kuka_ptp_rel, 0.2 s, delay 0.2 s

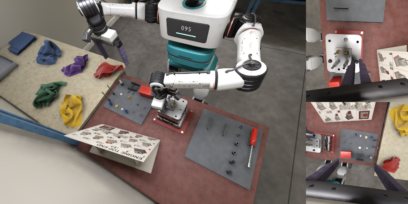R joints 114 59 -81 108 -68 114 -125, 383 -285 359, 0 0 -100, 0 -100 0, 128. L joints 100 13 -100 86 99 -83 -8, 466 16 172, 1 0 -100, 98 18 1, 14. Torso joints 380. Base. Camera 724 209 866, -35 -34 -88, -47 87 -15

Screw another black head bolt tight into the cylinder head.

R: PTP_REL {A1 -0.05, A2 -0.24, A3 -0.06, A4 -0.12, A5 -0.06, A6 -0.04, A7 0.08}
L: PTP_REL {A1 0.85, A2 -0.25, A3 -1.56, A4 -0.37, A5 1.22, A6 1.10, A7 25.27}
L: GRIP(14.9)
